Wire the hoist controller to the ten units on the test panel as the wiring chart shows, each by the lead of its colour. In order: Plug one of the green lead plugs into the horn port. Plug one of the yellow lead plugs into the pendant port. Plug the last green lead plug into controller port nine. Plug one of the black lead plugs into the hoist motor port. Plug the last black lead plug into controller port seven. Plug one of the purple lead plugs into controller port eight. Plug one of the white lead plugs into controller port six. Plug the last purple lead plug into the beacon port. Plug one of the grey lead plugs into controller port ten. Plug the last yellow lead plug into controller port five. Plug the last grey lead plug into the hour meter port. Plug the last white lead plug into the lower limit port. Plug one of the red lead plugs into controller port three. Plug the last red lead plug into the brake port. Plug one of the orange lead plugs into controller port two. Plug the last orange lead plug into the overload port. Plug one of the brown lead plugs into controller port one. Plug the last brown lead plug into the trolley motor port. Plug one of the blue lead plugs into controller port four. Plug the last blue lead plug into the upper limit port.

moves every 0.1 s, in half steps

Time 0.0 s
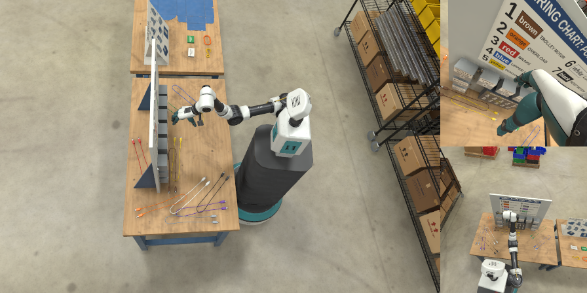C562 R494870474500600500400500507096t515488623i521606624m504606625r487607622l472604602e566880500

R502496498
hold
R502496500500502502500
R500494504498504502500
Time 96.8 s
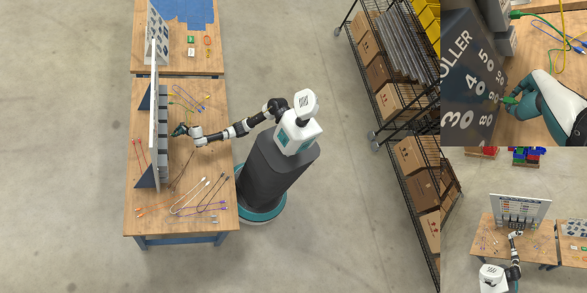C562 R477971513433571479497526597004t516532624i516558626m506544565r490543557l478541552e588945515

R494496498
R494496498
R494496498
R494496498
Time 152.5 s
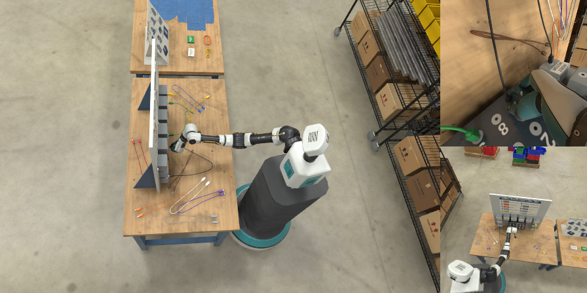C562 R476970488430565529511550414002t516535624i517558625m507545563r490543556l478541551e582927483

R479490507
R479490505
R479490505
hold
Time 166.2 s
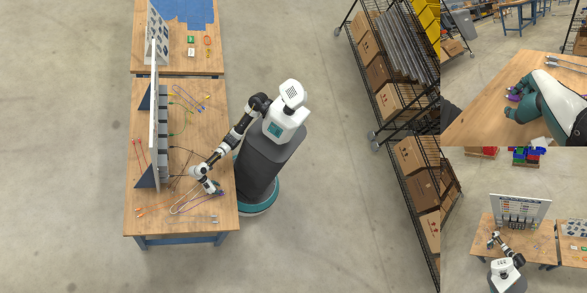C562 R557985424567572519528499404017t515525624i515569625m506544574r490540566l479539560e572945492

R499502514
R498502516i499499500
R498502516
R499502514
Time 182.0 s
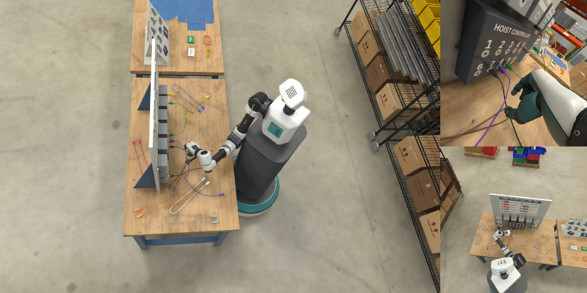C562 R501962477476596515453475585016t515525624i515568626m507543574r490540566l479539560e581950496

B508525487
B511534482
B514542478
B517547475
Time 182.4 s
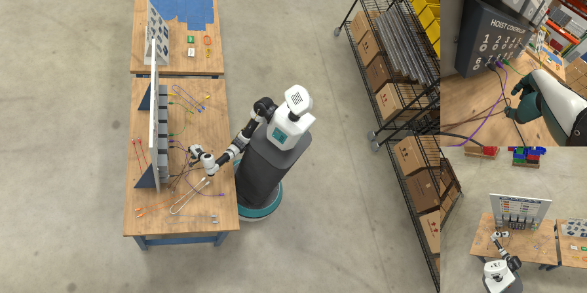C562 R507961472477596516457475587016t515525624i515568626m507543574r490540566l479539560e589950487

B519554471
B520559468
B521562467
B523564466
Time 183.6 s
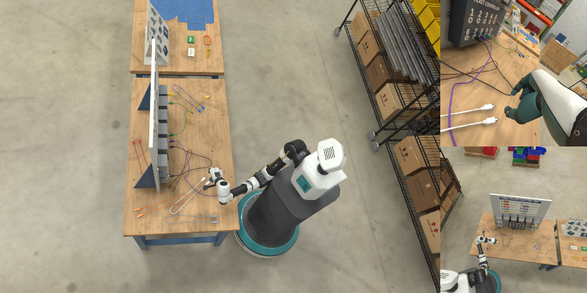C562 R539962435483596523484475595016t515525624i515568626m507543574r490540566l479539560e621950428

B514539479
B510531483
B507524487
B505515492
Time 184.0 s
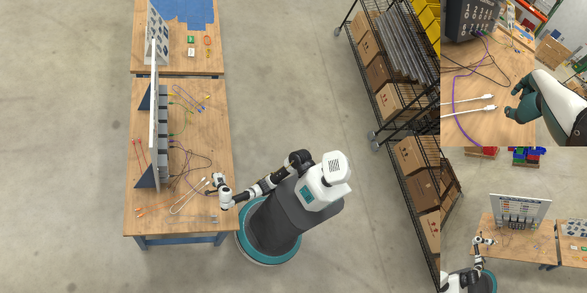C562 R543962428484596524489474596016t515525624i515568626m507543574r490540566l479539560e625950416

hold
hold
hold
hold
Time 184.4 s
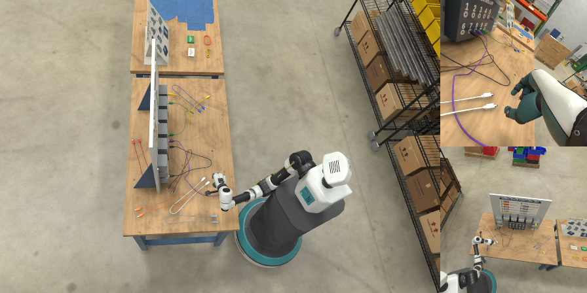C562 R544962428484596523490475596016t515525624i515568626m507543574r490540566l479539560e626950415

hold
hold
hold
hold
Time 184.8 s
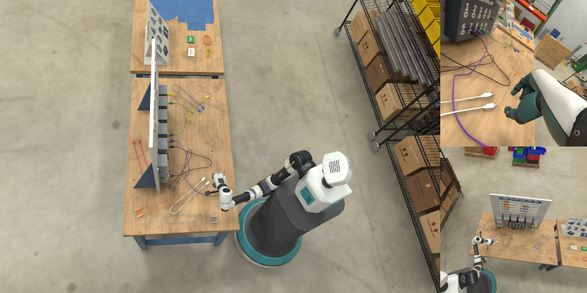C562 R544962427484596524490475596016t515525624i515568626m507543574r490540566l479539560e626950415

hold
R494500500502494490500
R486502498505488478500
R480504501507482468500
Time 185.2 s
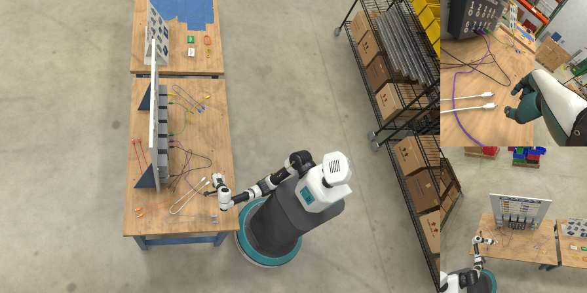C562 R543962427490596525484474595016t515525624i515568626m507543574r490540566l479539560e623949415

R476508501509480462500
R476508503509478460500
R476506503507478458500
R478504505505478456500
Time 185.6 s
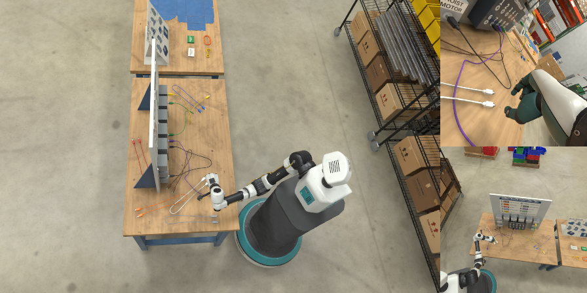C562 R538964428515594531463477590016t515525624i515568626m507543574r490540566l479539560e615944414

R480504505505478456500
R482504505503480458500
R484504504503480458500
R490506504501482462500
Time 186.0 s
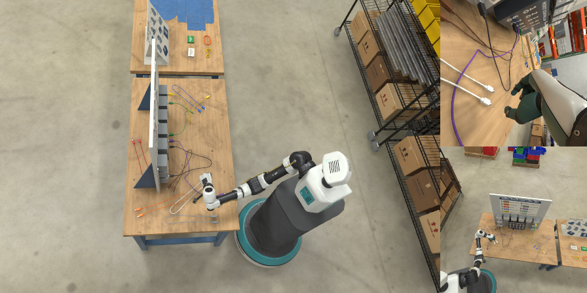C562 R535966430539585537444490582016t515525624i515568626m507543574r490540566l479539560e606938413

R494512504501486466500
R498528502499492478500
R500538500500496490500
R504528500
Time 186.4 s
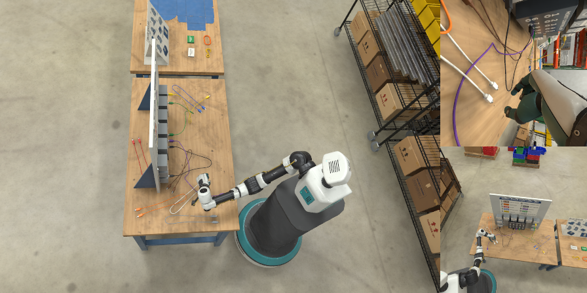C562 R534971431550576540438500578016t515525624i515568626m507543574r490540566l479539560e603935412

R504508500
hold
hold
R502506498500498502500
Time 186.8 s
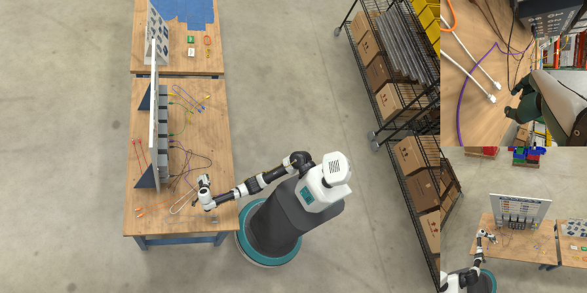C562 R534973431550577540437500578016t515525624i515568626m507543574r490540566l479539560e603935412

R504518498500494502500
R506528500500494500500
R506530502500494500500
R506532502
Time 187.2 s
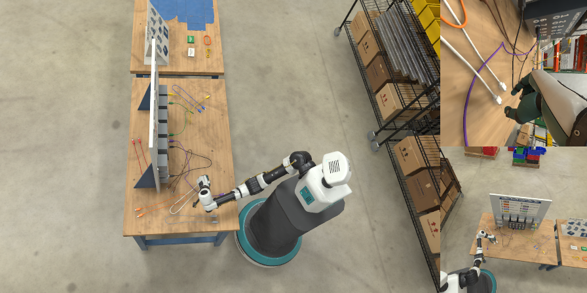C562 R535979431549577542435500576016t515525624i515568626m507543574r490540566l479539560e605937412

R506532502
R504528502
R504524502
R504518502
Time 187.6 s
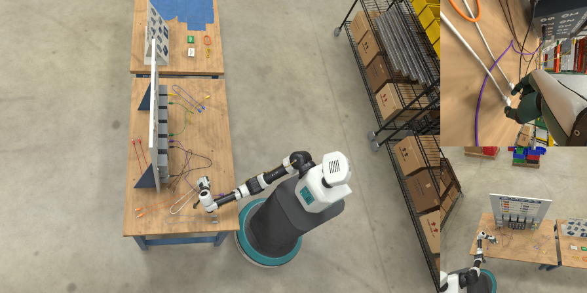C562 R535985431548577542434500575016t515525624i515568626m507543574r490540566l479539560e605937412

R504514502
R502506500
R502500500
hold
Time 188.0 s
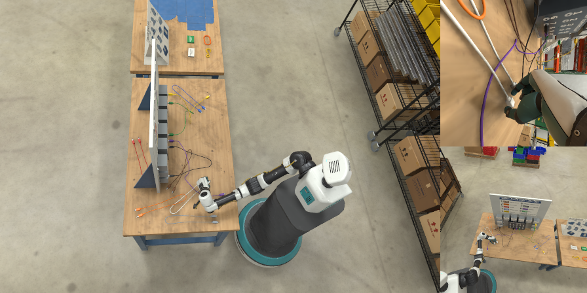C562 R535987432548577542434500575016t515525624i515568626m507543574r490540566l479539560e605937412

hold
Rt500504500i501494500
R504498500
Rt500504500i501494500
Rt500504500i500494500
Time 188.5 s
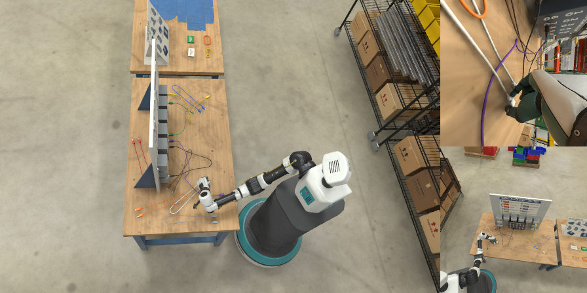C562 R535988432548577542434500575009t515529624i516562626m507543574r490540566l479539560e605937412

Rt500504500i500495500
Rt500504500i501494500
Rt500501500i501497499
Rt500507498i501492497m499500499r500500499l500501499
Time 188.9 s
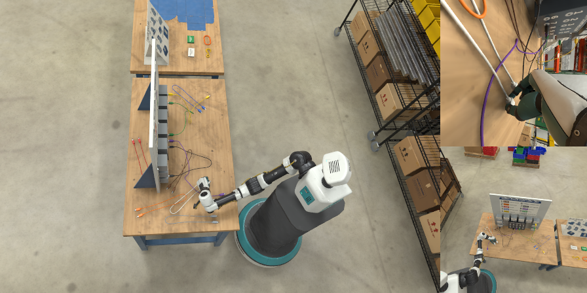C562 R535988432548577542434500575005t515531625i516558626m507543574r490540566l479539560e605937412

Rt501512496i502487495m500500497r500500497l500500497
Rt501515495i502486495l501500497
Rt502515495m500500497r500500497l501500497
Rm500500497r500500497l501501497
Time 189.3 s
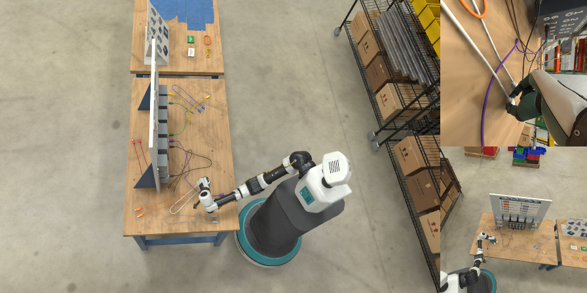C562 R535988432548577542434500575003t515533624i516557625m507544571r490540563l479539557e605937412

Ri503485495m500500497r500500497
Rt502513496m500500497r500500497l500500498
Rm500500497r500500497l500500498
hold
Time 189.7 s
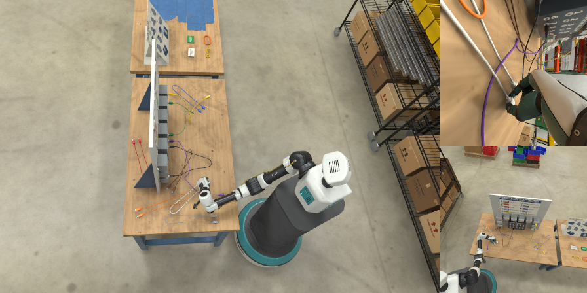C562 R535988432548577542434500575003t515533624i517557626m507544567r491540559l479540554e605937412

Rm500500497r500501498l500501498
R502482500
R502456500
R496432504502496498500m500501498r499501499l500501499
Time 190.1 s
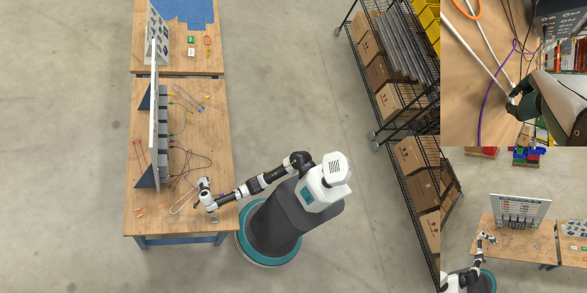C562 R535984432548577542434500575003t515533624i517557626m507544564r491541557l479541552e606938413

R486418510502490496500
R471410523504482492500
R459408535506472488500r500502499
R451418543508462484500
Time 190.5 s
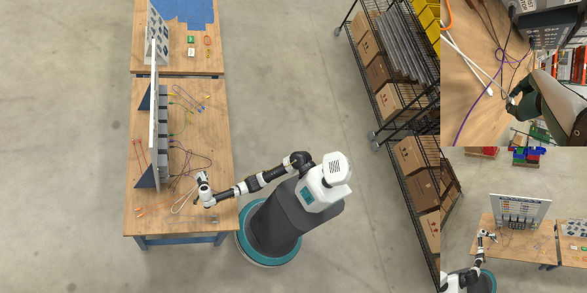C562 R531969435547574548427502568004t515533624i517557626m507545563r490541556l478541551e602936416

R447430550505456482500
R447442552505454482500
R447450552508454484500
R447456552507452482500
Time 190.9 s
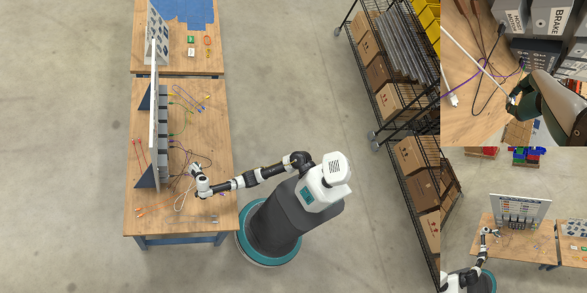C562 R517954448537565567409511539004t515533624i517557626m507545563r490543556l478541551e598933422

R449460551507452482500t503514496
R455466547508456486500
R461470541508460488500
R467472535508464488500
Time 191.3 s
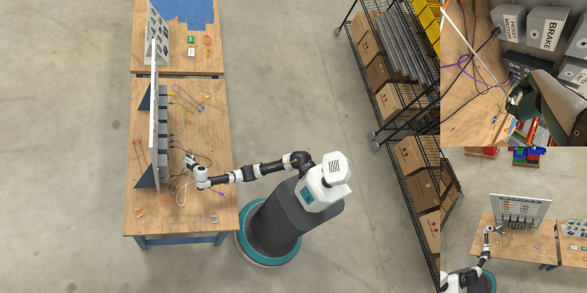C562 R506947459520557579403521510004t516533624i517557626m507545563r490543556l478541551e595931430

R473476529508470490500
R483482521506480494500
R492488510
hold
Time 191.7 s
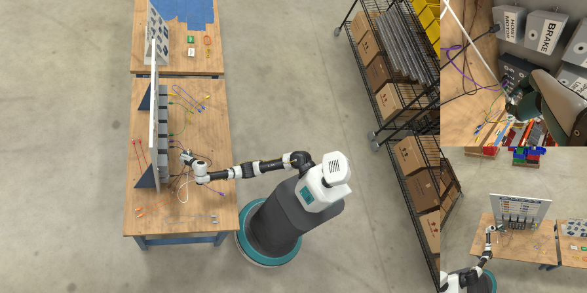C562 R501944464511553584404527496004t516533624i517557626m507545563r490543556l478541551e594929434

hold
hold
R506496500 B500500501
R508496504 B499498503
R510496508500502500500 B498496506
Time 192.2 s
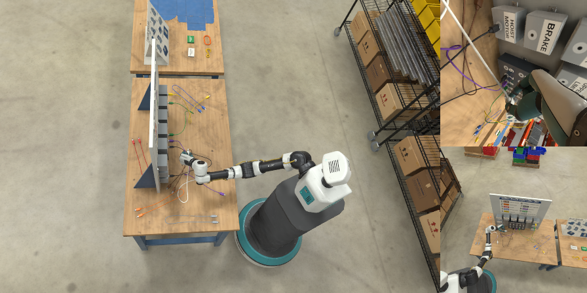C562 R502944463511553584404526496004t516533624i517557626m507545563r490543556l478541551e594929435

R512498514500504500500 B497494510
R516498518500506500500 B497493514
R520496520500508500500 B496491516
R522494522500508500500 B495489518
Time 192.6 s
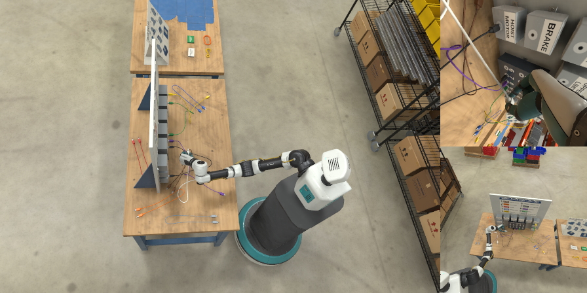C562 R502944463511553584404526496004t516533624i517557626m507545563r490543556l478541551e594930437

R524496524500508500500 B494488520
R525496527500510500500 B494488522
R527496527500510500500 B494488523
R526494528500510500500 B494487523
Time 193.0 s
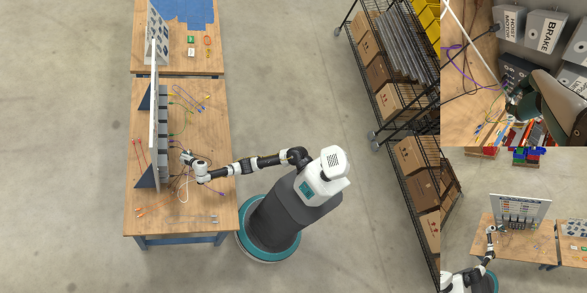C562 R502944464511554584404526496004t516533624i517557626m507545563r490543556l478541551e593932442

R524496526500508500500 B494487522
R522496524500508500500 B495488521
R524496523500508500500 B495489520
R520496519500508500500 B496491517
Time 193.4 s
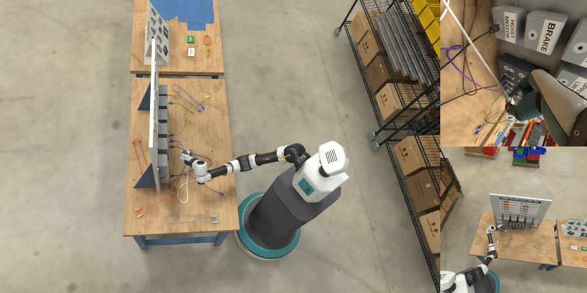C562 R502944463511554584404526495004t516533624i517557626m507545563r490543556l478541551e591933448

R518494517500506500500 B496492514
R514494512500504500500 B497493511
R513496510500504500500 B498495509
B499498505
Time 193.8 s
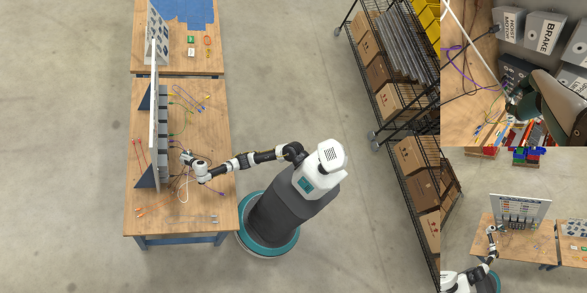C562 R502944463511554584404526495004t516533624i517557626m507545563r490543556l478541551e589933451

R504496501t503514496i501485494
hold
hold
hold
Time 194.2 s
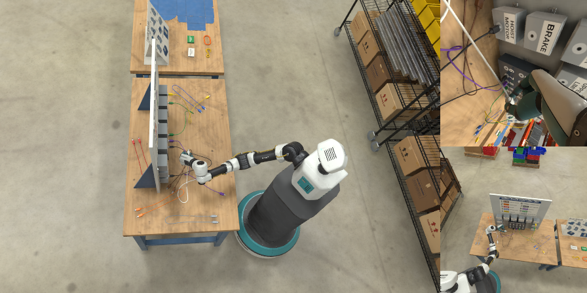C562 R502944463511554584404527496004t518532624i516557626m507545562r490543556l478541551e589933451

R501504506501488494500
R500514510502474488500
R501520516503464484500
R501522516505460485500
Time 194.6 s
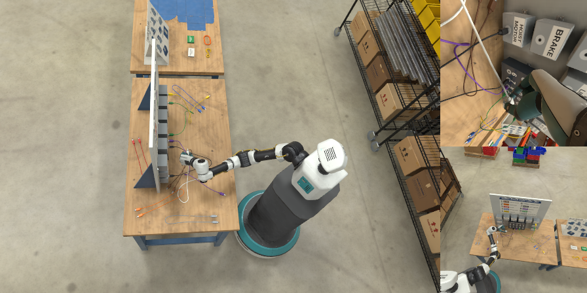C562 R501947465502552585408534481004t518532624i516557626m507545562r490543556l478541551e592934457

R501524516505456483500t500514496i502486495
R501526516505454481500
R501528516505452481500
R503526517505452481500
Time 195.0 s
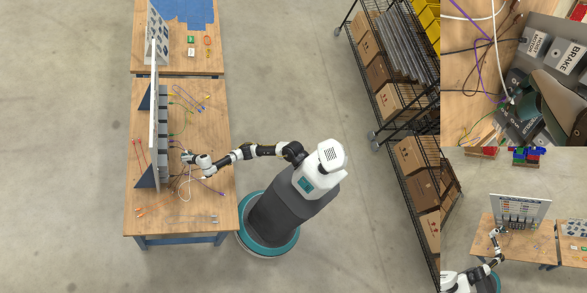C562 R500953468483550585421545458004t518532624i516557626m507545562r490543556l478541551e596933471

R505526515507452481500
R505524515507454481500
R506526513507452481500t499514495
R506524513507452481500
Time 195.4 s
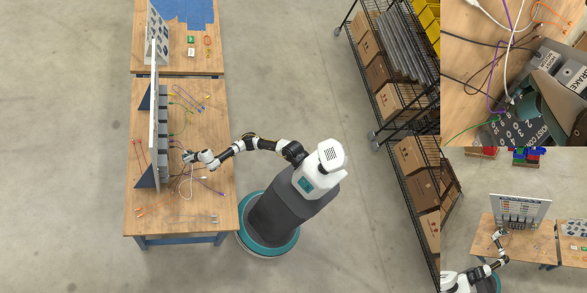C562 R500960472459549577451559436004t517533624i516557626m507545562r490543556l478541551e600927485

R510524514507452481500
R510522514507452481500
R512522514507452483500
R510522512507454485500
